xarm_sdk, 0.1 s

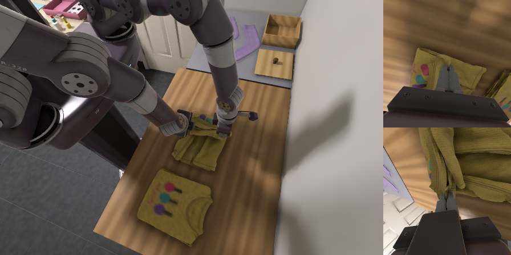R 325 86 82, -1 53 -85, -2 -85 -53, 7. L 479 79 85, 1 -1 -100, 6 -100 1, 4. Base. Camera 505 -254 728, -22 44 -87, 94 33 -7
right.set_servo_cartesian([324.9, 85.8, 82.2, -148.2, 1.0, -0.6])
right.set_gripper_position(63)
left.set_servo_cartesian([479.3, 78.7, 85.2, 179.2, -0.5, 3.2])
left.set_gripper_position(34)
base.move(0.0, 0.0, 0.0)

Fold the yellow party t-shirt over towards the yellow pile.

right.set_servo_cartesian([324.4, 82.8, 82.4, -148.1, 1.0, -0.6])
right.set_gripper_position(71)
left.set_servo_cartesian([479.3, 75.7, 85.8, 179.4, -0.6, 3.1])
left.set_gripper_position(17)
